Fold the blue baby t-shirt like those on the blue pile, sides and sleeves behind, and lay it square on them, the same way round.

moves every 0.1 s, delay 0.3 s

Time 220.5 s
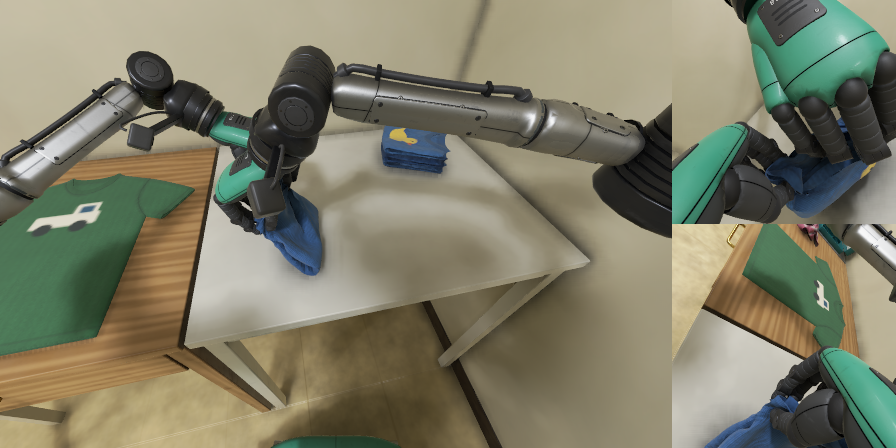C548 R476571318511598516401509512004t515539624i522558626m504557625r487552622l472554609e577530293 L478572342525597505403524507001t516455621i521440625m505440624r488443622l472442609e401552277 E500534

R505487504502499502500 L505486504501498501500
R505487504502499502500 L505487504502498501500
R505487503502499502500 L505487504
R505487503502498502500e507494497 L505487503501499500500
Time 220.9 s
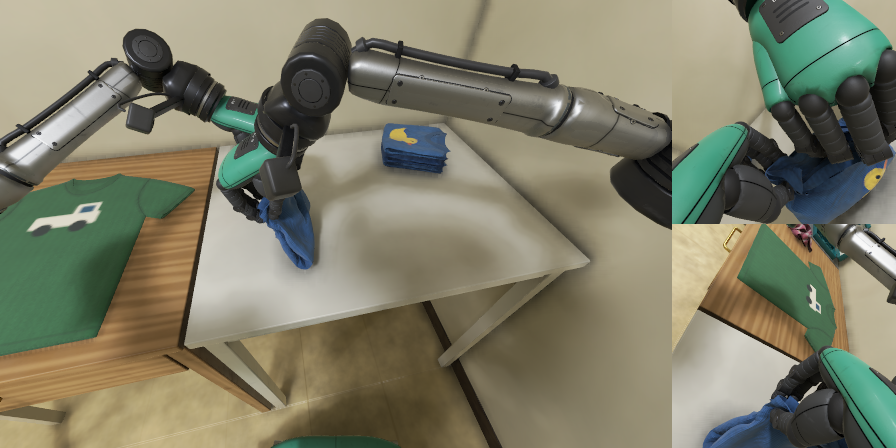C548 R478566319508598519401506511004t515539624i522558626m504557625r487552622l472554609e580529292 L480566344523597507403523505001t516455621i521440625m505440624r488443622l472442609e403549279 E500534

R506487503 L505487503501498501500
R506487504501499502500 L505486503502498501500
R505486504502499502500 L505487503502498501500
R505487503502499502500 L505487504
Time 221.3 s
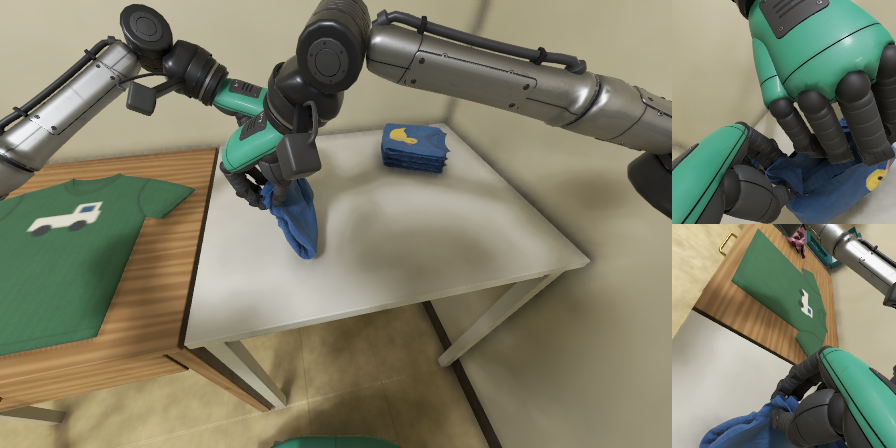C548 R480560321504597522400502509004t515539624i522558626m504557625r487552622l472554609e582527291 L482560346522597509402522503001t516455621i521440625m505440624r488443622l472442609e404547281 E500534

R503492502
L501497500
R500500500
hold
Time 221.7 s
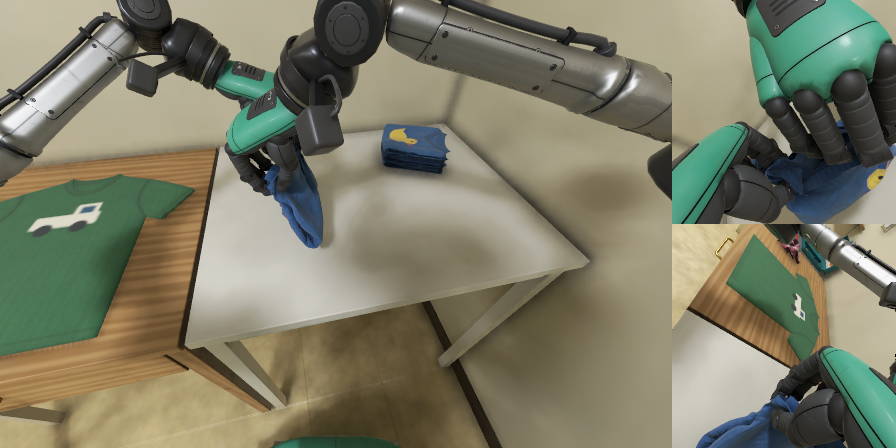C548 R482556323502597524400500508004t515539624i522558626m504557625r487552622l472554609e585526291 L484556347521597511402521502001t516455621i521440625m505440624r488443622l472442609e406545283 E500534

R500499499
hold
hold
hold
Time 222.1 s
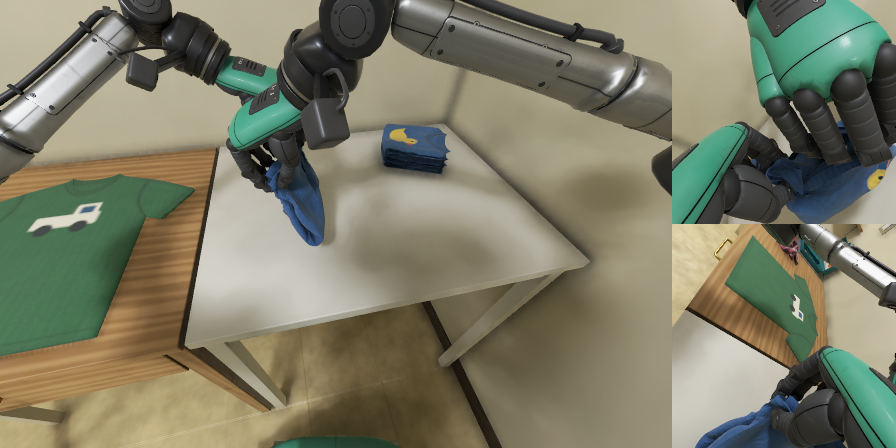C548 R482556323502597524400500508004t515539624i522558626m504557625r487552622l472554609e585526291 L484556347521597511402521502001t516455621i521440625m505440624r488443622l472442609e406545282 E500534

hold
hold
hold
hold
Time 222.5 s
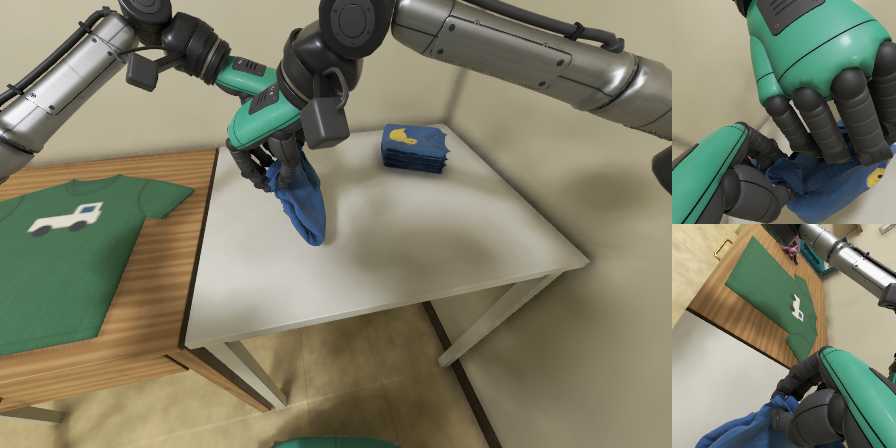C548 R482555323502597524400500508004t515539624i522558626m504557625r487552622l472554609e584526291 L484556347521597511402521502001t516455621i521440625m505440624r488443622l472442609e406545282 E500534

hold
hold
hold
R499500501 L499499501500499500500
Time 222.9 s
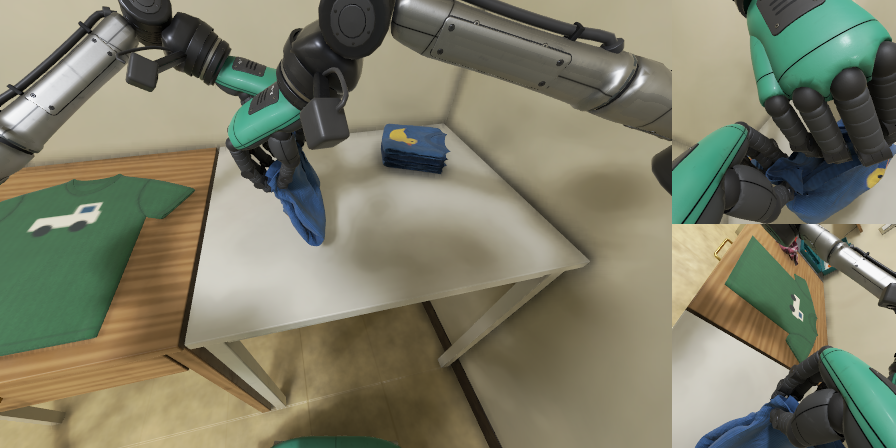C548 R482555323502597524400500508004t515539624i522558626m504557625r487552622l472554609e584526291 L484556347521597511402521502001t516455621i521440625m505440624r488443622l472442609e406545282 E500534

R493499504501499501500 L492498505500498501500
R485497508501498503500 L484497509501496503500
R481496511502497503500 L479496511501496503500
R481496511502497503500 L478496511501496503500
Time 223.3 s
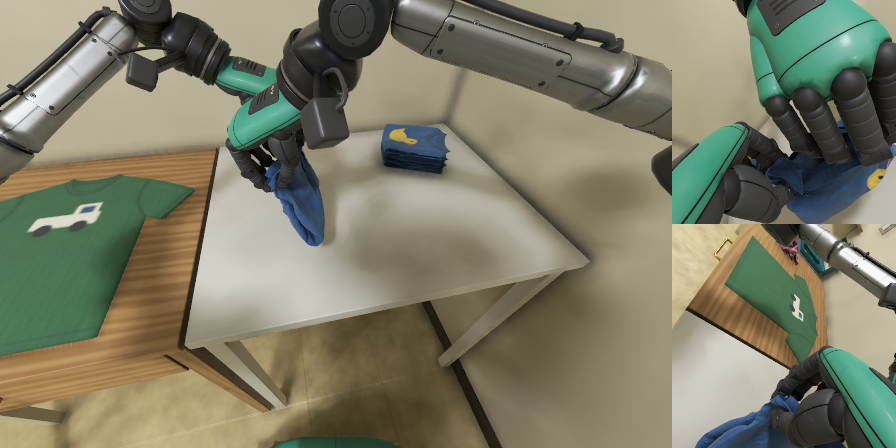C548 R481555324501597524400499507004t515539624i522558626m504557625r487552622l472554609e583526291 L483556348520597512402520501001t516455621i521440625m505440624r488443622l472442609e406545282 E500534

R482497511502498504500 L478496511500495503500
R482497511501498504500 L479496511501495503500e495491498
R481496511501498504500 L479496511501495503500
R481496511502498503500r500499500 L479496510501496503500
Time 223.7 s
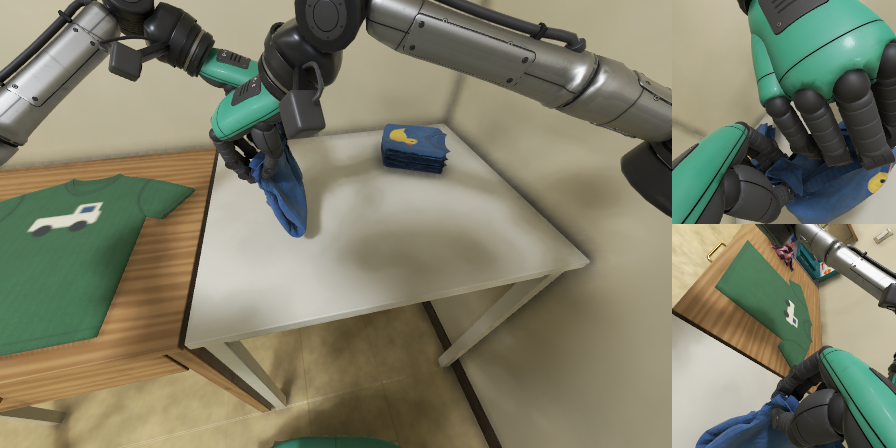C548 R473554328496596526400495504004t515539624i522558626m504557625r487552622l472554609e577528293 L474554353515598514401516495001t516455621i521440625m505440624r488443622l472442609e405543282 E500534

R482496511502498503500 L479496511501496503500
R482496511502497504500e485499503 L479496511501495504500
R482496511501497504500 L479496511500495504500
R482497511502498503500 L479496511500496503500
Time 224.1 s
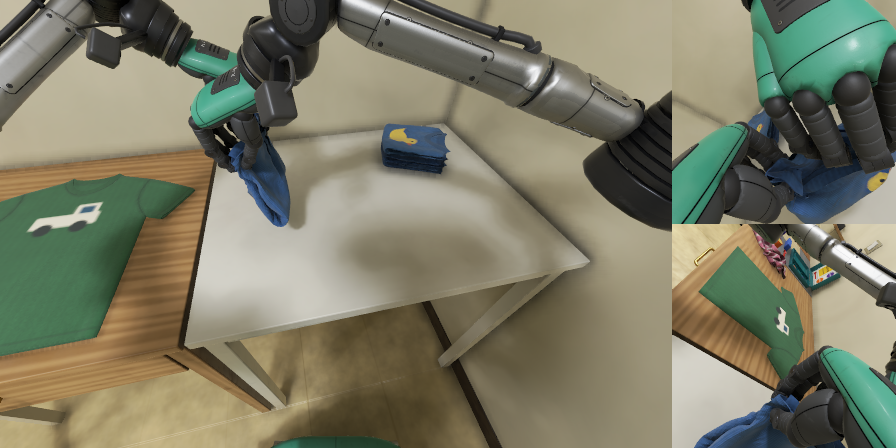C548 R466553332491596528400491501004t515539624i522558626m504557625r487552622l472554609e570529295 L466553357511598515401513489000t516455621i521440625m505440624r488443622l472442609e403540281 E500534

R481496511502498503500 L479496511501496503500
R481496511502498504500 L479496511501495503500
R481496511501498504500 L479496511501495503500
R482497511502498504500 L479496511501496503500
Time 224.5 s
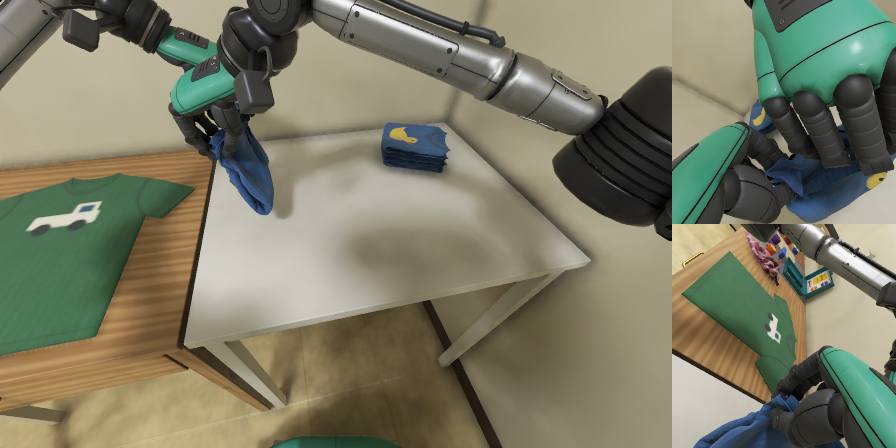C548 R459551337486595529401486497004t515539624i522558626m504557625r487552622l472554609e563528295 L457551362505599516402508483000t516455621i521440625m505440624r488443622l472442609e403537281 E500534

R482497511502497503500 L479496511501496503500
R482496511502497503500 L479496511501495504500
R481496510501498504500 L479496511501495504500
R481497510501498504500e480495497 L479496511501496503500e503489502
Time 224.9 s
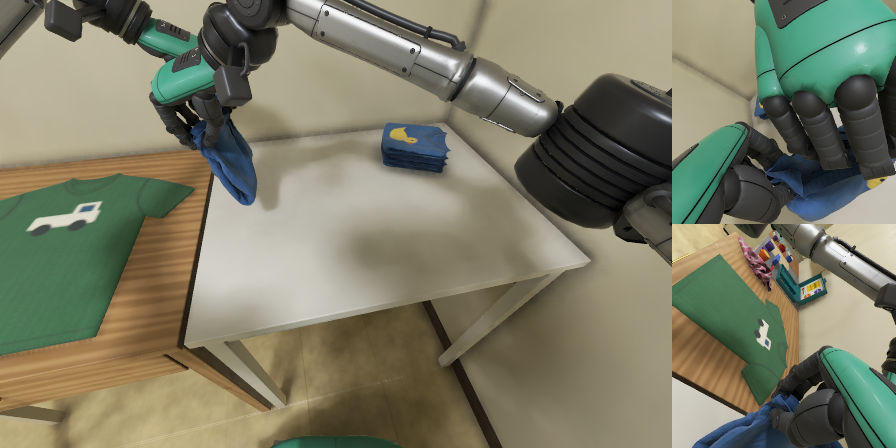C548 R451550342480593530402481493004t515539624i522558626m504557625r487552622l472554609e555530296 L448550366500598518403504477000t516455621i521440625m505440624r488443622l472442609e404535282 E500534

R482497511502498503500e480491496 L479496511501496503500
R482495512502498503500e478490495 L479496511501495503500
R481497511502498504500e475493496 L479497511500495503500
R481496512502498504500e475493493 L479496511500495503500
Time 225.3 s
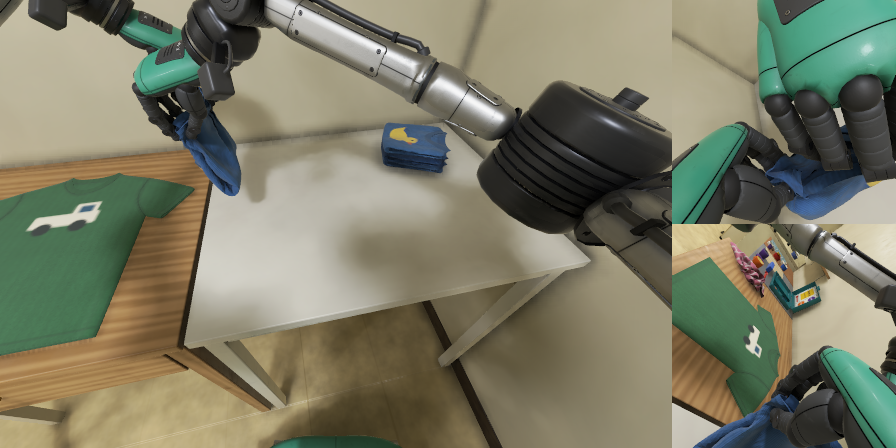C548 R443549347475592531403477489004t515539624i522558626m504557625r487552622l472554609e546528295 L439549372495598519404500471000t516455621i521440625m505440624r488443622l472442609e405531283 E500534

R482496512502498504500e471493492 L479495511501496504500
R483496510502498503500e469494489 L481496510501496504500
R489497505t501510497i499492497m500497499 L488497506
Rt501509497i499493497
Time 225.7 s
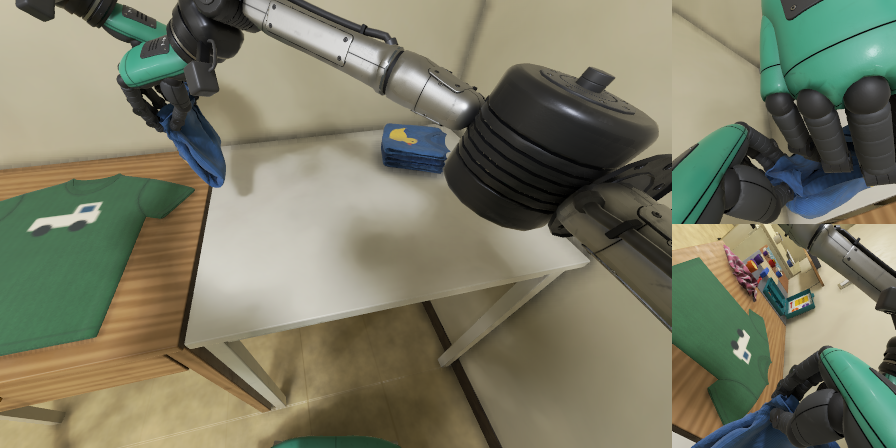C548 R435547352469590532405473486003t515539624i522558626m504557625r487552622l472554609e535525292 L430547376489598518407497464000t516455621i521441625m505440624r488443622l472442609e408527285 E500534

R501499501500500501500
hold
L500500500
hold
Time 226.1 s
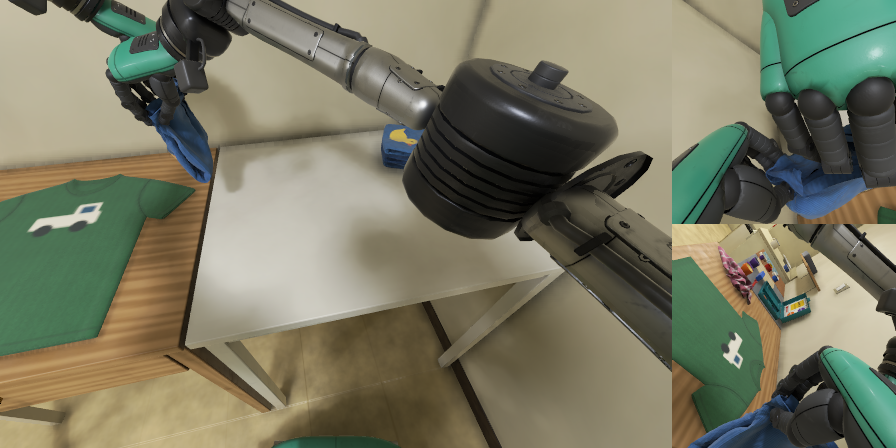C548 R431547354467589532406471484003t515539624i521559626m504557626r487552622l472554609e530525290 L425547379486597519408494462000t516455621i521441625m505440624r488443622l472442609e410526286 E500534

B502496494
B506488480
B511477461
B514467446
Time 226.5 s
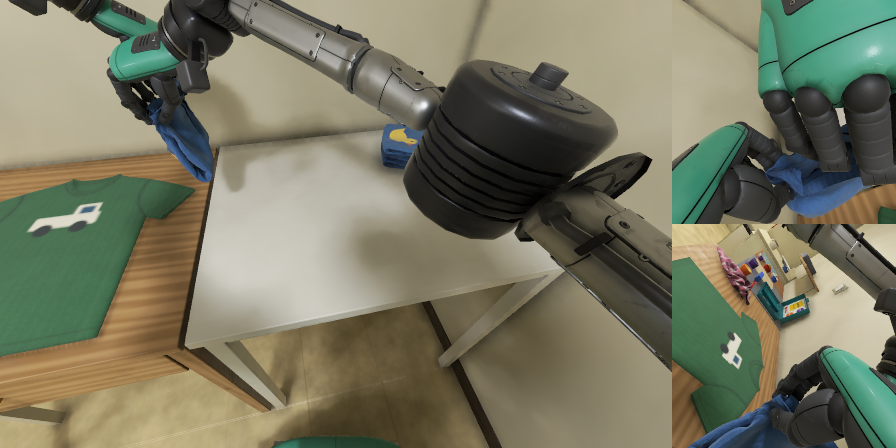C548 R431547354467589532406470484003t515539624i521559626m504557626r487552622l472554609e530525290 L425547379486597519408494461000t516455621i521441625m505440624r488443622l472442609e411526286 E500534

B517460436
B517457432
B516460435
B514466444
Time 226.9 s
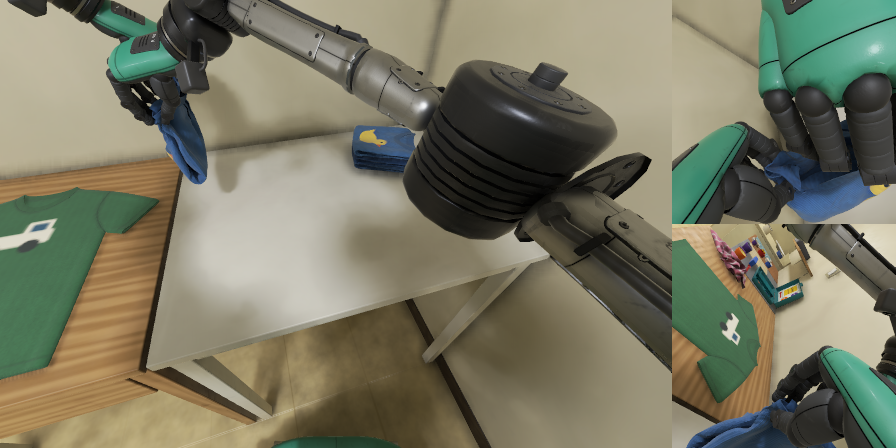C548 R431547354467589532406471484003t515539624i521559626m504557626r487552622l472554609e535525290 L425547379487597519408495461000t516455621i521441625m505440624r488444622l472442609e415526289 E500534

B511475458
B506486476
hold
hold
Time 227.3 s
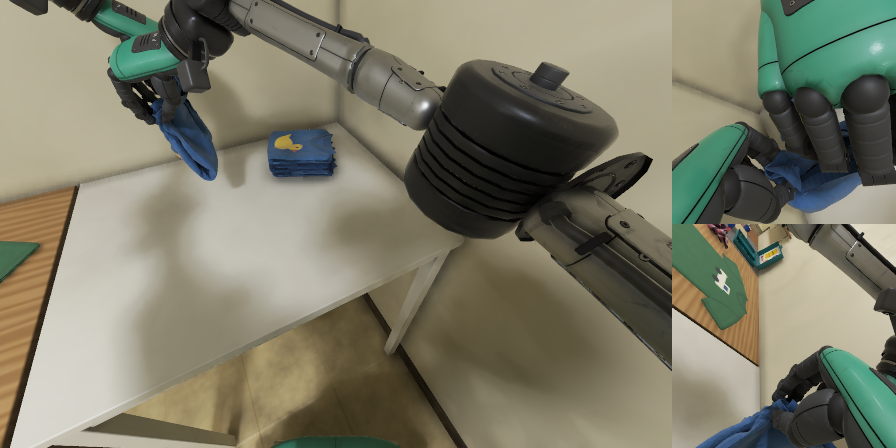C548 R431547354466588532406470484003t515539624i521558626m504557626r487552622l472554609e531525290 L425547379486597518408494462000t516455621i521440625m505440624r488444622l472442609e411526287 E500534

hold
R500500500
L504500501500500500500
hold
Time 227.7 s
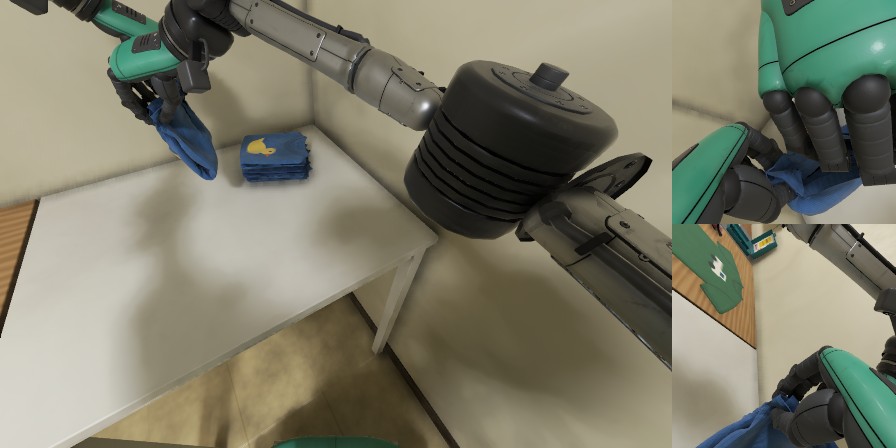C547 R431547354467589532406471484003t515539624i521558626m504557626r487552622l472554609e530525290 L425547379486597519408494461000t516455621i521440625m505440624r488444622l472442609e411526286 E500534

hold
hold
hold
hold
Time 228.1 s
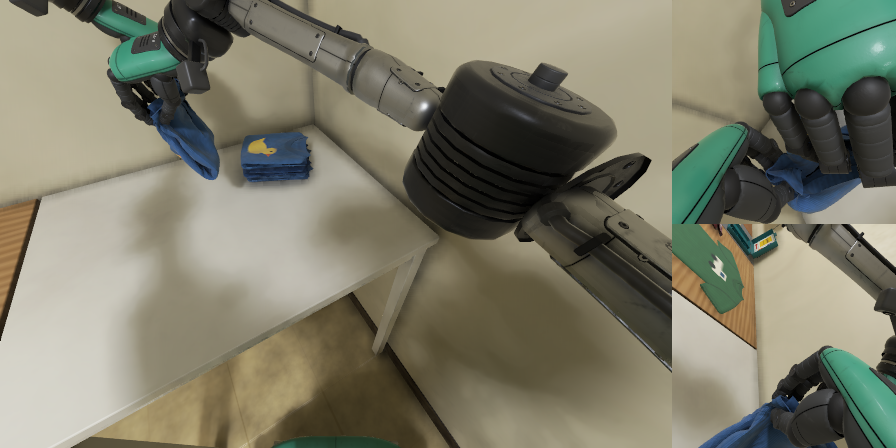C548 R431547354467589532406470484003t515539624i521558626m504557626r487552622l472554609e529525290 L425547379486597519408494461000t516455621i521440625m505440624r488444622l472442609e410526286 E500534

hold
hold
hold
hold
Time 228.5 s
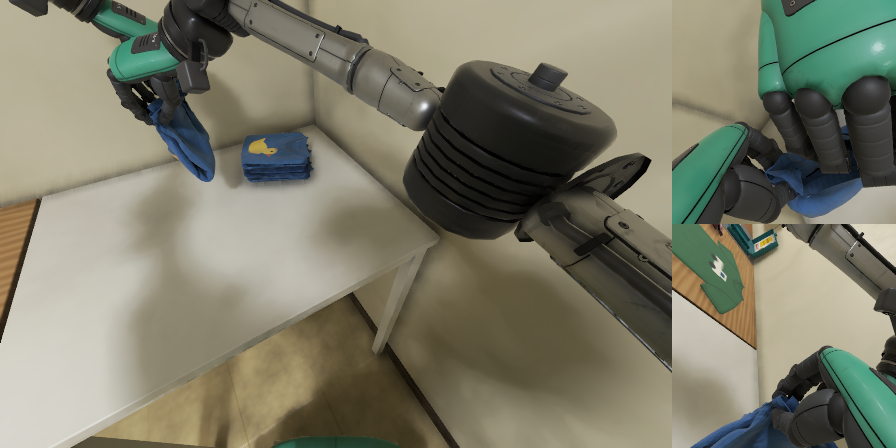C548 R431547354467589532406470484003t515539624i521558626m504557626r487552622l472554609e529525290 L425547379486597519408494461000t516455621i521440625m505440624r488444622l472442609e410526286 E500534

hold
hold
hold
hold
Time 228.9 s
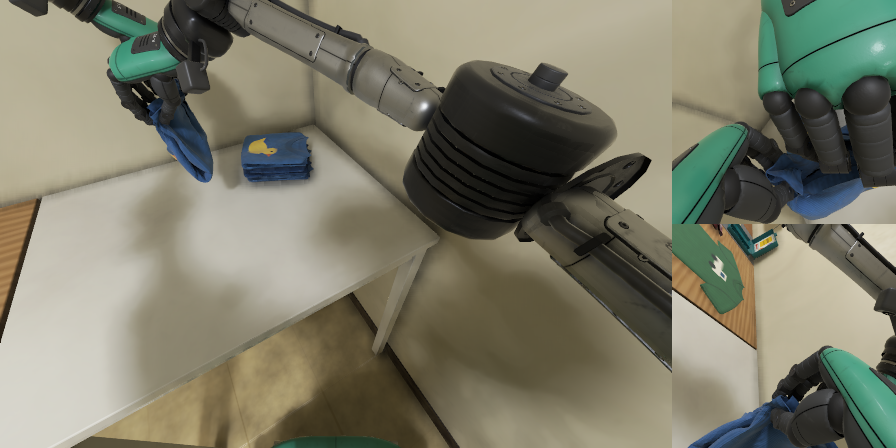C548 R431547354467589532406470484003t515539624i521558626m504557626r487552622l472554609e530525290 L425547379486597519408494461000t516455621i521440625m505440624r488444622l472442609e410526286 E500534

hold
hold
hold
hold
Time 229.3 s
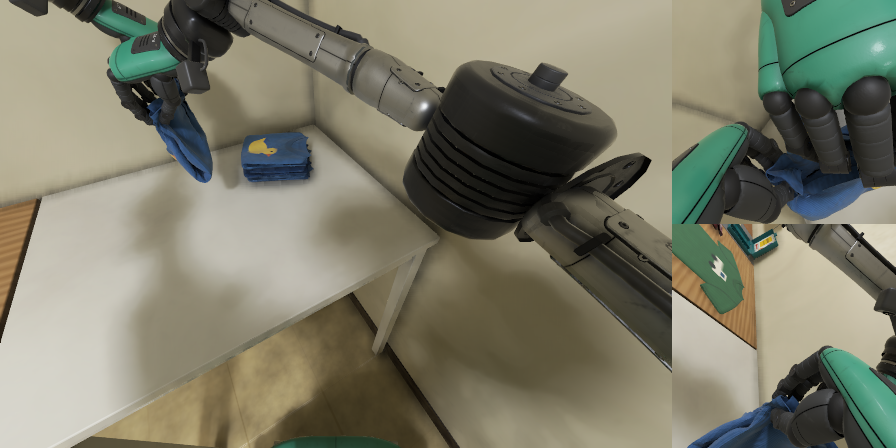C548 R431547354467589532406470484003t515539624i521558626m504557626r487552622l472554609e530525290 L425547379486597519408494461000t516455621i521440625m505440624r488444622l472442609e410526286 E500534

hold
hold
hold
hold
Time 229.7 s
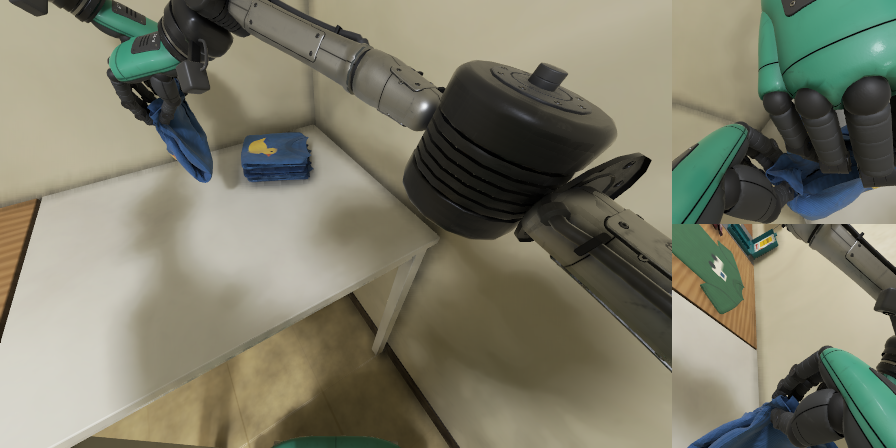C548 R431547354467589532406470484003t515539624i521558626m504557626r487552622l472554609e530525290 L425547379486597519408494461000t516455621i521440625m505440624r488444622l472442609e410526286 E500534

B502501499
B508503496
B515507492
B522510489
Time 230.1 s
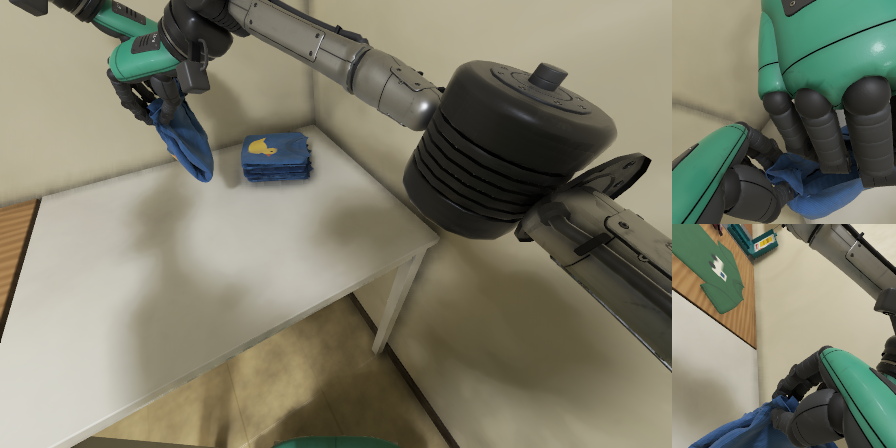C548 R431547354467589532406470484003t515539624i521558626m504557626r487552622l472554609e530525290 L425547379486597519408494461000t516455621i521440625m505440624r488444622l472442609e410526286 E500534

B528512486
B531513485
B531513484
B529512485
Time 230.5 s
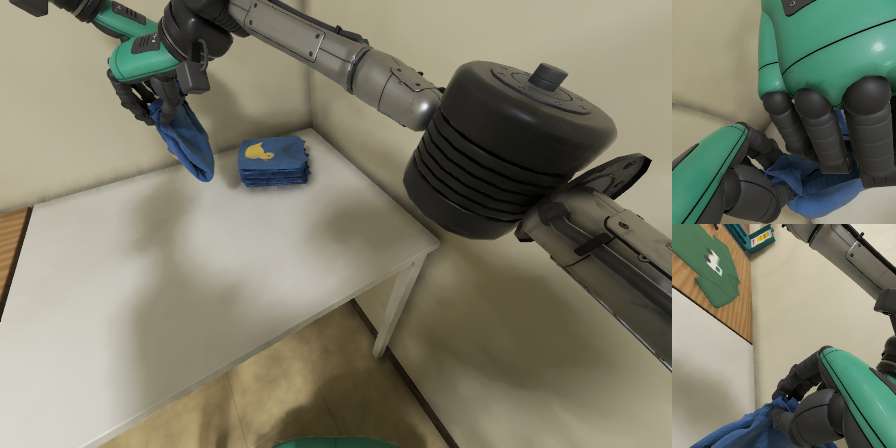C547 R431547354467588533406470484003t515539624i521558626m504557626r487552622l472554609e529525292 L425547379486597519408494461000t516455621i521440625m505440624r488444622l472442609e410526288 E500534

B526511486
B521509489
B514506493
hold
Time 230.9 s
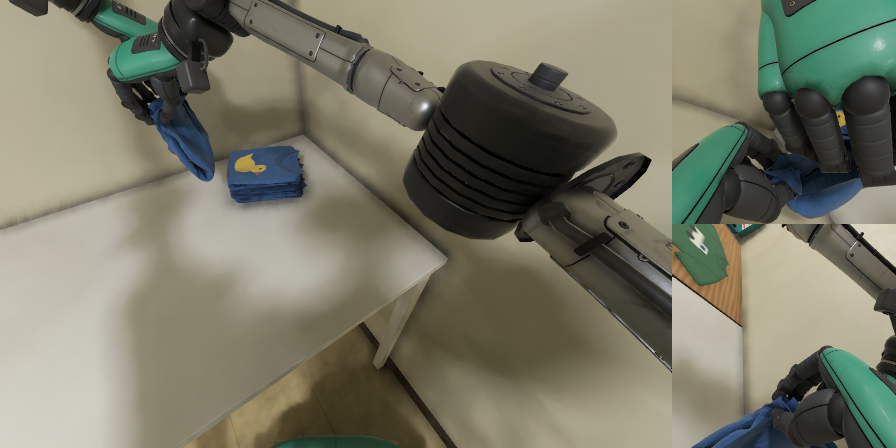C548 R431547354467589532406470484003t515539624i521558626m504557626r487552622l472554609e529525291 L425547379486597519408494461000t516455621i521440625m505440624r488444622l472442609e410526287 E500534

hold
hold
hold
hold
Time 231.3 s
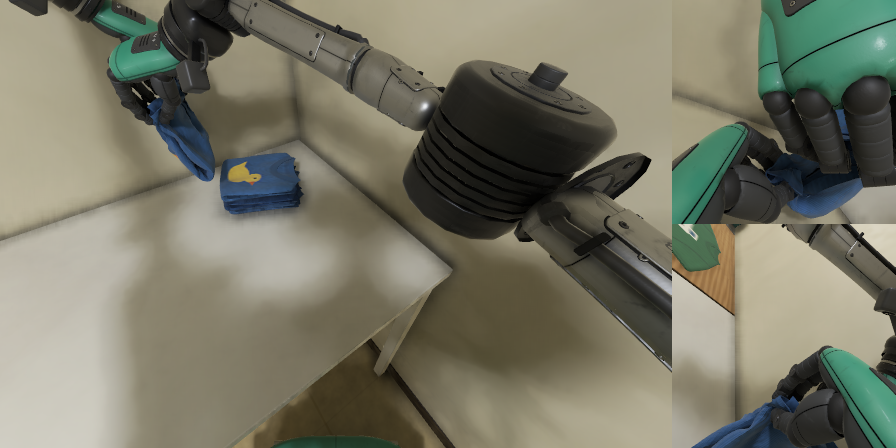C548 R431547354467589532406470484003t514539624i521558626m504557626r487552622l472554609e530525289 L425547379486597518408494461000t516455621i521440625m505440624r488444622l472442609e410526285 E500534

hold
hold
hold
hold
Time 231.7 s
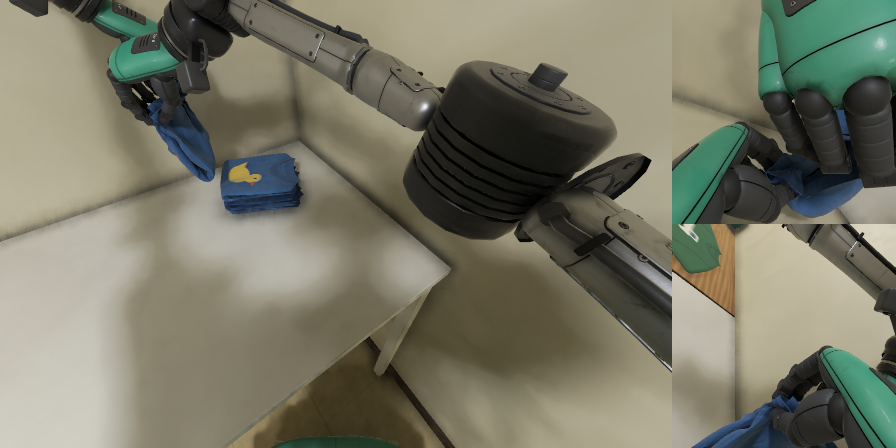C548 R431547354467589532406470484003t514539624i521558626m504557626r487552622l472554609e530525290 L425547379486597519408494461000t516455621i521440625m505440624r488444622l472442609e410526286 E500534

hold
hold
R499502498 L499502498
R499505496499500501500 L498505496499500500500
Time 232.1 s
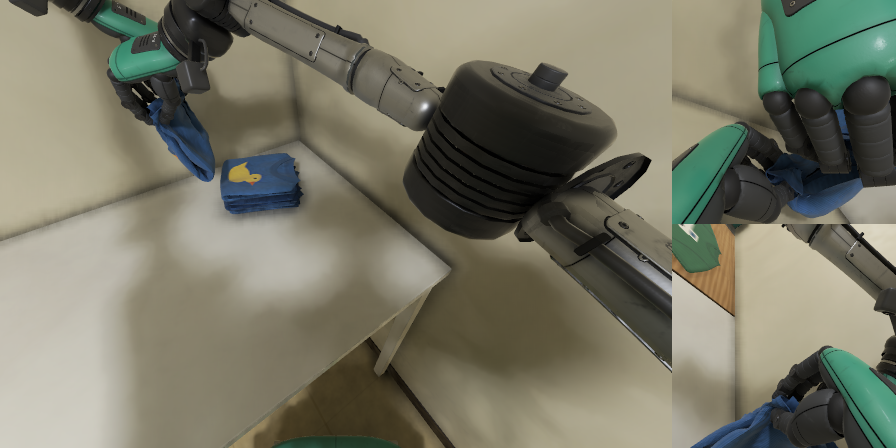C548 R431547354467589532406470484003t514539624i521558626m504557626r487552622l472554609e530525290 L425547379486597519408494461000t516455621i521440625m505440624r488444622l472442609e410526286 E500534

R498506495 L498506495499500499500
R498506495498500501500e504500502 L498506495499500499500
R498506495e503498502 L498506495499501499500
R499506496499500501500e505499502 L498507495
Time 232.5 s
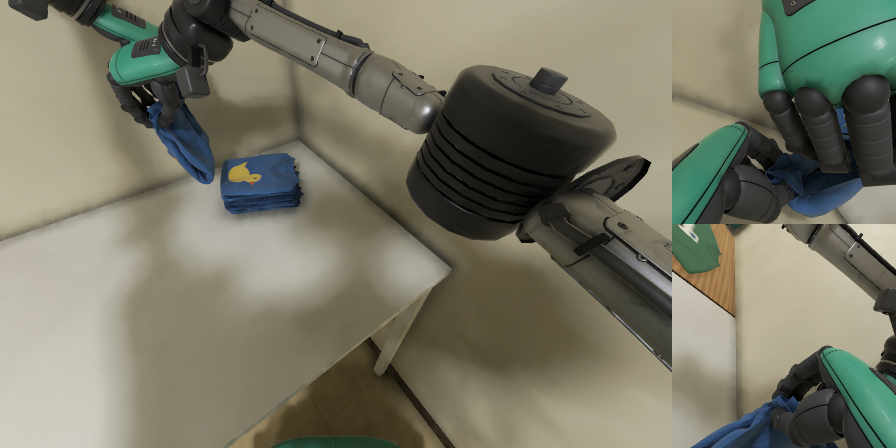C548 R430549353466589532406469484003t514539624i521558626m504557626r487552622l472554609e531526291 L425549378487597518408494461000t516455621i521440625m505440624r488444622l472442609e408527285 E500534

R499506496498500501500e503501501 L499506496499500499500
R499507496e503501501 L498507496498500499500
R498508496498499501500 L499507497
R500508498 L500508498499500500500
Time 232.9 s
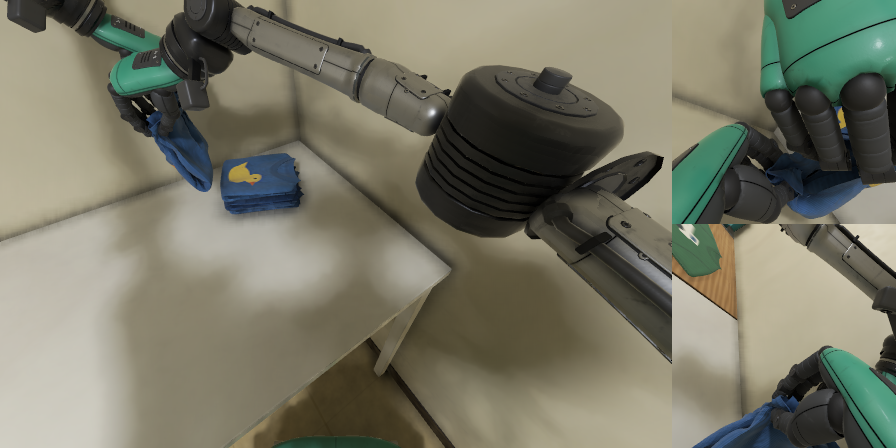C547 R430552351465589529407468485003t514539624i521558626m504557626r487552622l472554609e533526291 L424552376488598516408495462000t516455621i521440625m505440624r488444622l472442609e406530283 E500534

R501508499498499501500 L501508499
R501508499 L501509499499500500500
R501509499498500501500 L500509499
R501508500 L501508499
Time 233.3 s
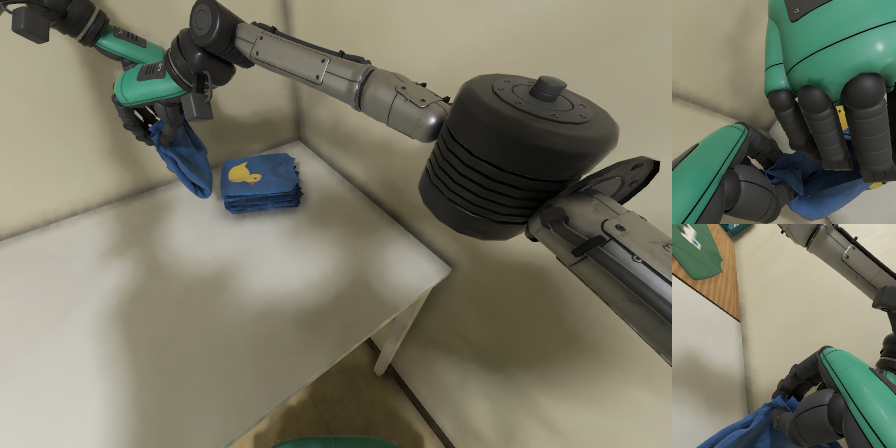C548 R429555350463589527407466485003t514539624i521558626m504557626r487552622l472554609e533528292 L424555375488598515408495462000t516455621i521440625m505440624r488444622l472442609e405531283 E500534

R505504501499500500500 L505504500499500500500
R509500501500499499500 L509500501
R513498502 L512498502499501499500
R513497502500500499500 L513498503
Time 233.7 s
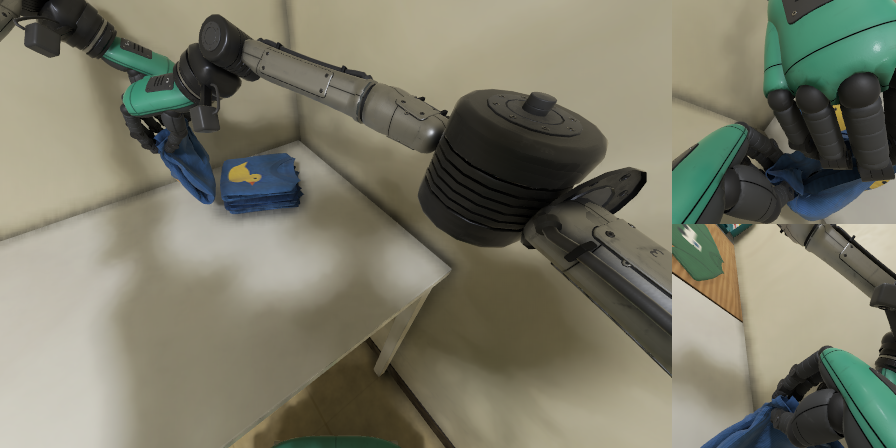C548 R430558350463589525407466485003t514539624i521558626m504557626r487552622l472554609e534530292 L425558375489598514408495462000t516455621i521440625m505440624r488444622l472442609e405533283 E500534

R512498503 L512498503
R511498502500500499500 L511497502500501500500
R511499502 L512498502
R512499502500500499500 L512498502
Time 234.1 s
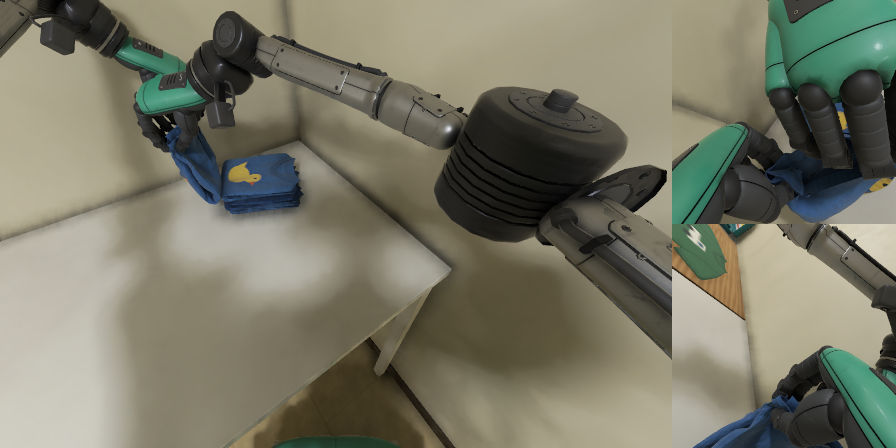C548 R435557351464590525407467485003t514539624i521558626m504557626r487552622l472554609e539530293 L430558376490599513407495463000t516455621i521440625m505440624r488444622l472442609e408532285 E500534

R512499503499500499500 L512499502
R512499502e509495502 L512499502
R512499502499499499500e509495501 L512499502
R512498502e509497501 L512499502
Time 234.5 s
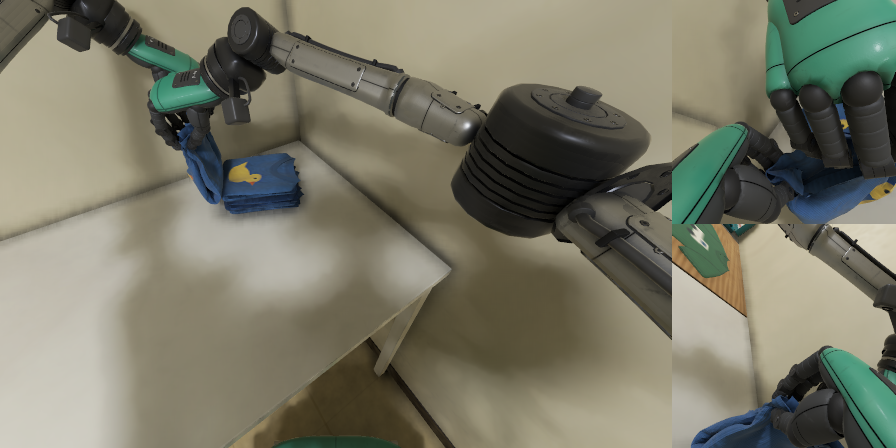C548 R440557353465590525406468485003t514539624i521558626m504557626r487551622l472554609e543530294 L434557377490599513407495464000t516455621i521440625m505440624r488444622l472442609e410532286 E500534

R512500503499499498500e507500500 L513500503499500500500
R513501504 L513501504
R513503503500499497500 L514503504
R514502503500499497500 L514503503500501500500
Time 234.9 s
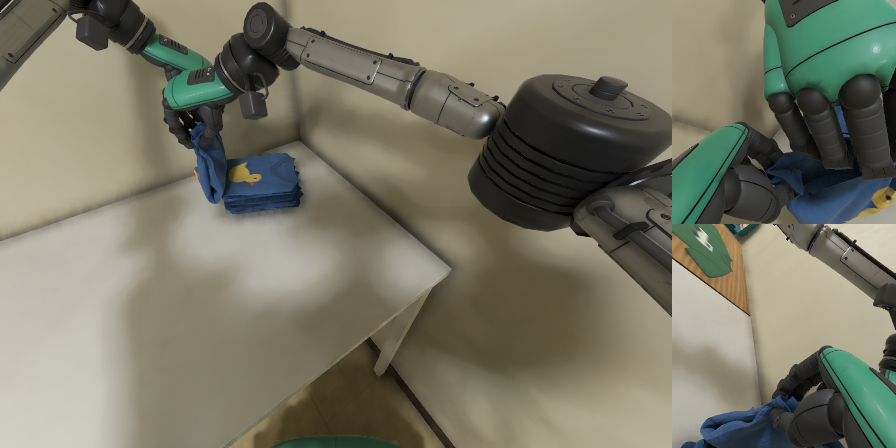C548 R445557354466591524406469484003t514539624i521558626m504557626r487551622l472554609e546528295 L440557378490599512407495464000t516455621i521440625m505440624r488444622l472442609e412532287 E500534

R513502503500499497500 L514502503
R512502503499499498500 L512501503499501499500
R508501502 L508501502
R504500501500500499500 L503500500
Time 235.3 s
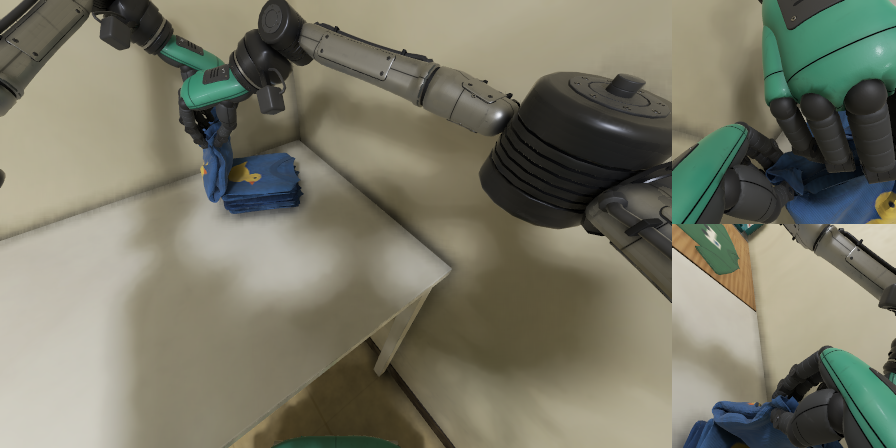C548 R451558355469592523405473483003t514539624i521558626m504557626r487551622l472554609e549528295 L445558379490599512407495465000t516455621i521440625m505440624r488444622l472442609e416532289 E500534

hold
R499499499
hold
hold
